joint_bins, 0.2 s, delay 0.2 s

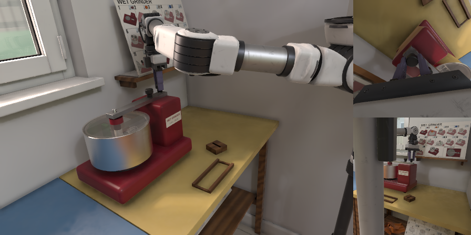R joints -24 100 82 81 82 100 84, 793 -172 270, 0 0 -100, -61 79 0, 29. Torso joints 644. Base. Camera 447 638 498, 31 -87 -38, -95 -30 -8

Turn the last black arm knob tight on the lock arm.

128 126 125 129 130 129 213 41 128 128 128 128
